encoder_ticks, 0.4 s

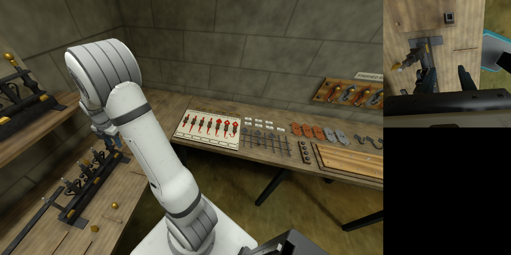R joints 1 26 106 0 49 64, 563 -8 212, -2 0 -100, -91 -42 2, 43. Torso joints 539. Base. Camera -22 89 774, 48 -53 -70, -74 -67 0
2059,2338,3258,2050,2608,2779,43,539,0,0,2048

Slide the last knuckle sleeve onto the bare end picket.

2163,2428,3222,2043,2542,2663,44,539,0,0,2048
